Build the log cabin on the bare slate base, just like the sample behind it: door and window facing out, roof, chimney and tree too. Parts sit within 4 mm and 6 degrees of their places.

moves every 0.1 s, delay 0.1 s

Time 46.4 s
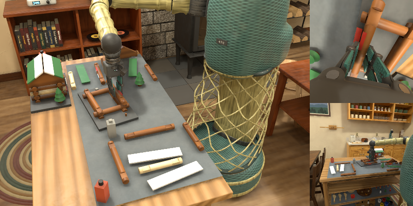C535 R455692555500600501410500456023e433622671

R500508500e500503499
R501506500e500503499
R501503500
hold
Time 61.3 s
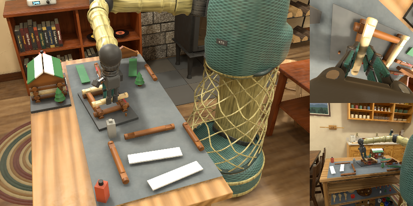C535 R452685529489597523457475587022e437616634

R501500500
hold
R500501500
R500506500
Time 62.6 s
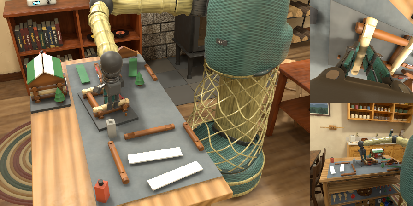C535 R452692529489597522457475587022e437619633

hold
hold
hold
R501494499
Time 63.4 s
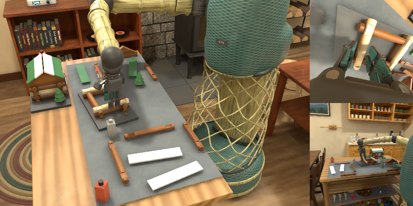C535 R454684526490597521457477587036e438616632

R544491467494505497500
R551504463493506496500
R553510462492506496500e512512468
R551513464492505496500e512515470
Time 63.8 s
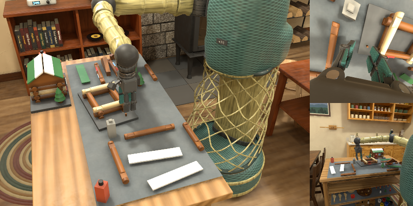C535 R476682509496599510464489593044e443617617

R547515467492505497500e512513473
R538516473493504498500e510511479
R524515483495503498500e506512487
R512510492
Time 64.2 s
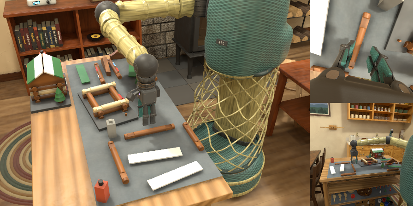C535 R492688498499600502469498595044e447621608

R504505498
hold
R500500500
hold
hold
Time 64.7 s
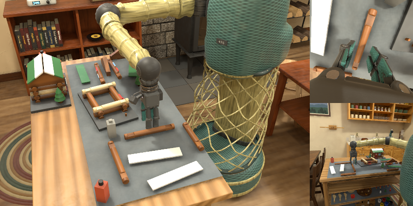C535 R493690496500600501470499595044e447623606

hold
R500500500
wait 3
R501510501
R501520501
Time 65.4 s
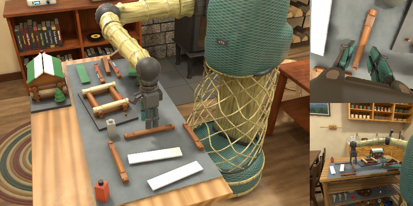C535 R493692496500600500470500595044e447624606

R500524501
R500522500499500500500
R501517500
R501512500
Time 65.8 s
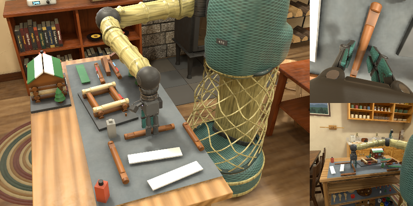C535 R493701497500600500470500595044e447628606

hold
R500502500500500500472
hold
hold
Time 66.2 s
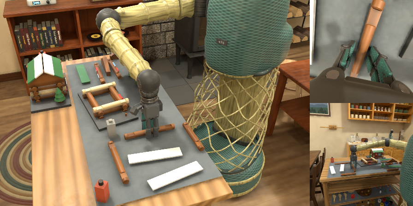C535 R493703497500600500470500595034e447629606

hold
R500498500
R500491500
R500480501500500500490
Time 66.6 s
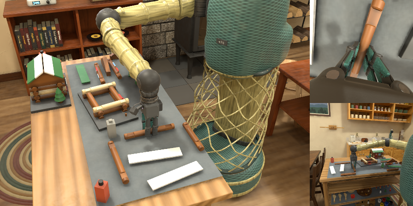C535 R493702497500600500470500595023e447629606

R497466503500497500500e498485504
R491455506500493500500e495481511
R479453514501484500500e491478520
R467457522501475500500e487482529
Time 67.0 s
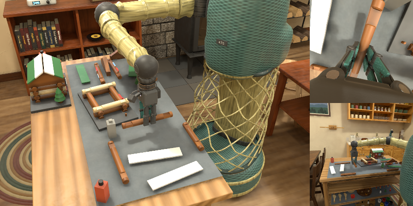C535 R488684500500600500458500591022e445620612

R459469528500469500500
R455482531500465500500
R453492532501464500500
R453497532501464500500e487504540
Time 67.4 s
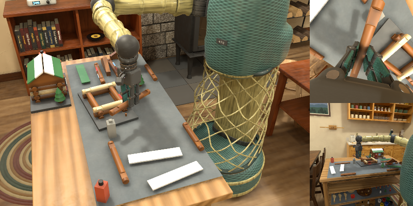C535 R472675512500600499423500564022e440617625

R453502532500463500500e488508541
R452505532500463501500e490508539
R452508532500463501500
R454510531500463500500
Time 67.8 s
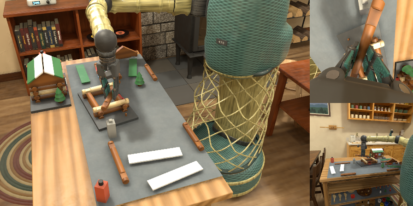C535 R448677529500600500400500505022e434620648

R457512530500465500500
R461512527500469501500
R471512519501478501500e498507519
R484511511501487501500e499507509
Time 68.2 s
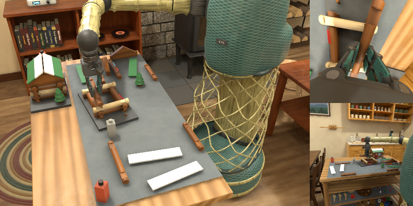C535 R433681540500600500407500464022e433622659

R494507504500493501500e499505505
R499501501
R501499500500500500500
hold
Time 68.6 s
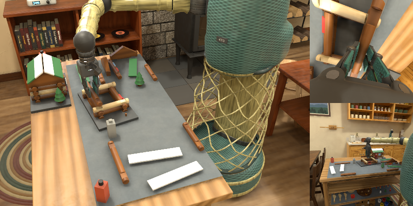C535 R430684542500600500410500456022e432624662

hold
hold
R501498499
R502498499
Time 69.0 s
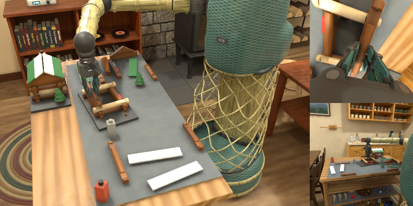C535 R430684542500600500410500456022e432624662

hold
hold
R500499500
hold
R500502500e500506501
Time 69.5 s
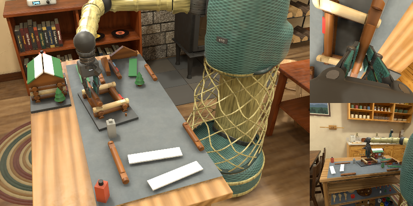C535 R430684542500600500410500456022e432624661

R500508501
R499512502
R499510501
R501509500
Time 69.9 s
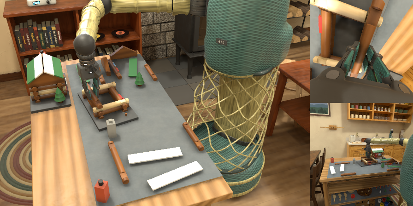C535 R430688543500600500410500456022e432627662

R501507500
R501505500
hold
hold
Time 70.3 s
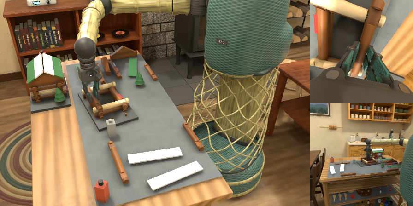C535 R430690543500600500410500456022e432627662

R501500500499500500513
hold
R500500500500500500500
hold
R501498500
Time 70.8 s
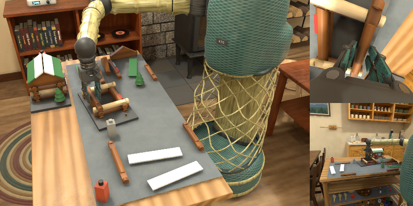C535 R430690543500600500410500456036e432627662

R501490500
R501480502
R502467508
R504459518500501501500e500486518
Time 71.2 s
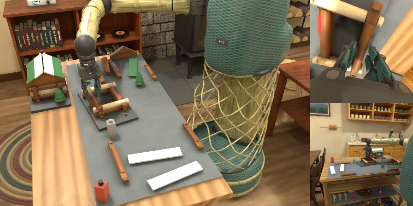C535 R430684543500600500410500456036e432624664

R508462534499501502500e500490535
R512472548499501502493e502492548
R513486556499502502500e504496556
R514499559500502502500e506505558
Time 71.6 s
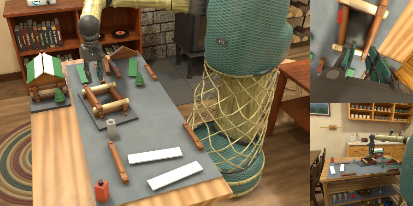C535 R433670557497600498410497457035e433620677

R514505559500502502500
R515513560500502502500
R514516559499502502500
R514518558499502502500e520512559
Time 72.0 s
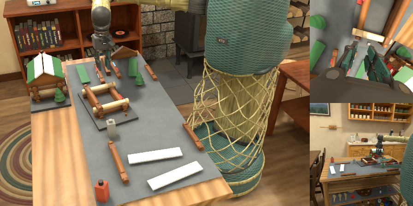C535 R441673586492600497409492460029e440623711

R514520557500502502500
R513521555500502502500
R513521552500502502500
R512522546500501501500
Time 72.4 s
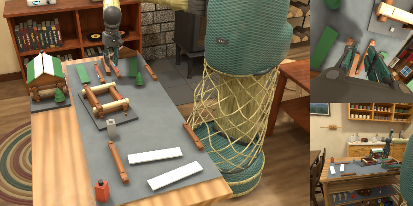C535 R447682611488599496408488463029e452626736

R508518532500501501500
R504514519
R501507508
R501502502500500500500
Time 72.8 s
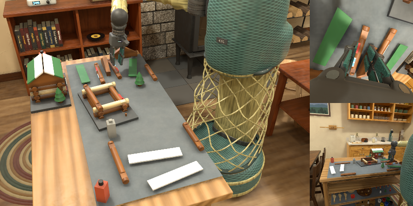C535 R450689623487599495408486464029e459627746

hold
hold
hold
hold
R500500499
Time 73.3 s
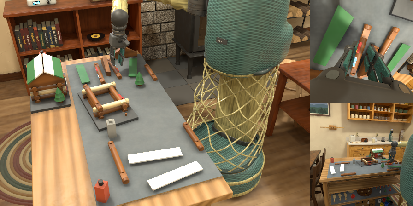C535 R451690624487599495408486464029e459627746

hold
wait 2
R500507499
R500514498
R499516497
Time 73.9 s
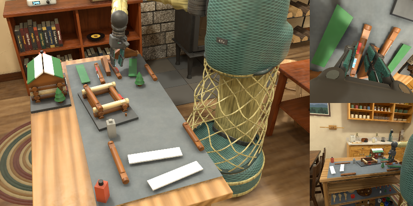C535 R450693623487599495408486464029e459628745

R499515498
R500513499
R500509499
R499507499
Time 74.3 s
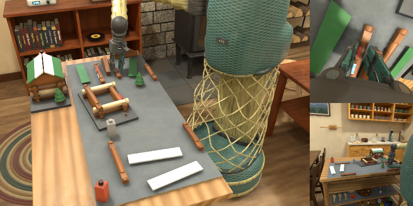C535 R450698622487599495408486464029e458628744

R499507499
R499508500
R500507500
R500504500
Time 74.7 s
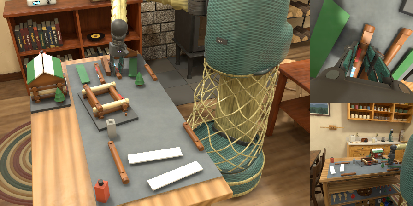C535 R449702622487599495408486464029e458629744

R500500499500499500487
hold
R501499500500500500500
R501500500
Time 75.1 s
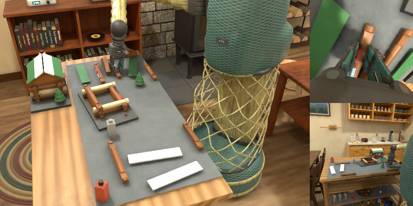C535 R449702622487599495408486464024e457629744

R501498500
R502490500
R503478500
R504463496
R506453487
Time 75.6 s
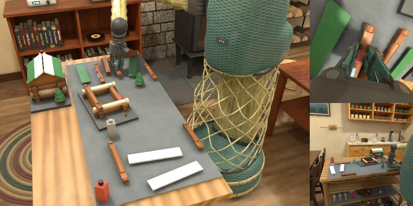C535 R450698622487599495408486464024e458628744

R508456468500499500500e479497467
R509465450501498500500
R510478438501498500500
R510487433500498500500
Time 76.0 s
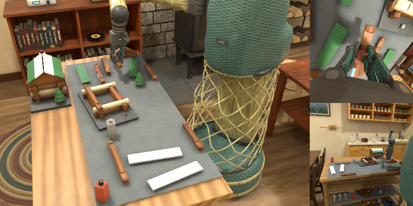C535 R453678606487599495408486462024e446625724

R510495433500498500500e473494427
R510500433499498500500e478498428
R510504433499497501500e484499429
R509507433e488500431
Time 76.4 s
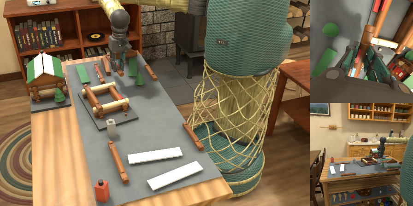C535 R456676580488599496409487460024e437623700

R509509436499498500500
R508509443499498500500
R506512459
R504511475
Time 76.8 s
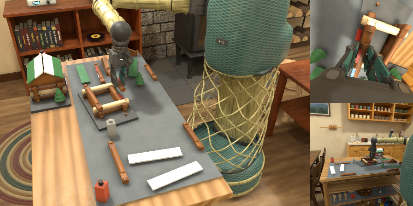C535 R459681550488599495411487457024e432623666

R501507489499499500500
R500503497
hold
hold
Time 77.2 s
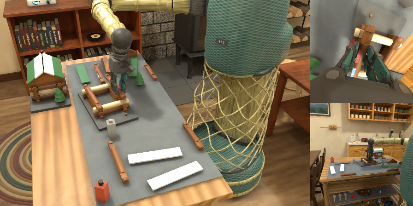C535 R459683546488599494411486456024e432624664

hold
hold
R500499501
hold
hold
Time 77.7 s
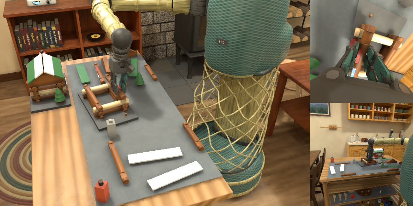C535 R459683546488599494411486456024e432624664

hold
R502506500
R502512500
R501512500
R501509500
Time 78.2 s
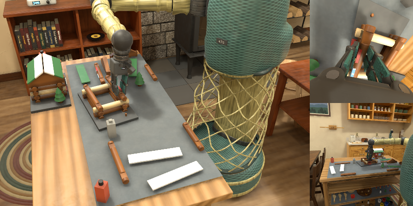C535 R459686546487599494411486456024e432625664

R501508500
R501507500
R500504500e500505500
Re500504500
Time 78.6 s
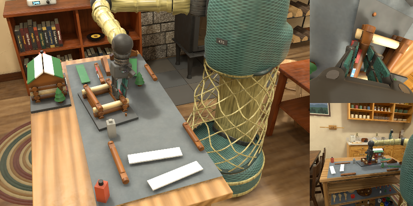C535 R460690546487599494411486456024e432627664

hold
hold
R501501500500500500512
hold
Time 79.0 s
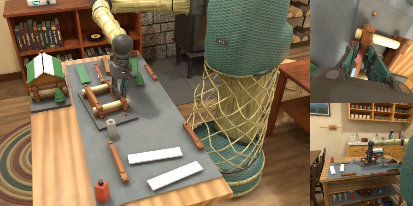C535 R459690546488599494411486456024e432627664

hold
hold
R500497500
R501489500
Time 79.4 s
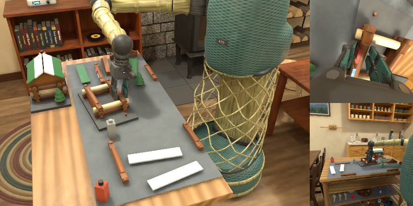C535 R460690546488599494411486456036e432627664

R505479499
R515468493
R527462484500501499500e502487476
R539470473501502499500
